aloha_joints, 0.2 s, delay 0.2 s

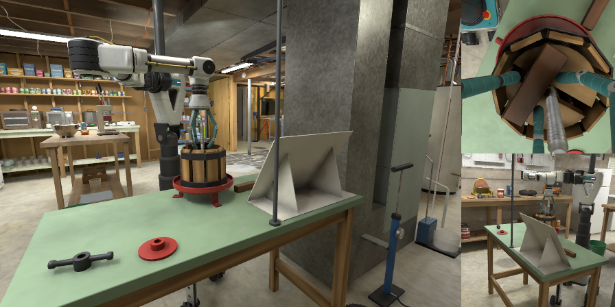R joints 90 70 -91 123 -89 89 -93, 369 -247 213, -3 2 -100, 83 -56 -4, 53, tips 0 -34 199, 28 17 199, -28 17 199. Torso joints 385. Base. Camera 865 -1029 342, -41 89 -18, 91 42 -1
[1.577, 1.221, -1.583, 2.145, -1.557, 1.554, -1.628, 0.30, 0.000, -0.034, 0.199, 0.028, 0.017, 0.199, -0.028, 0.017, 0.199, 0.385, 0.000, 0.000, 0.000]

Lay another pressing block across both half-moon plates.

[1.647, 1.184, -1.526, 2.153, -1.470, 1.647, -1.462, 0.33, 0.000, -0.037, 0.199, 0.032, 0.019, 0.199, -0.032, 0.018, 0.199, 0.385, 0.000, 0.000, 0.000]
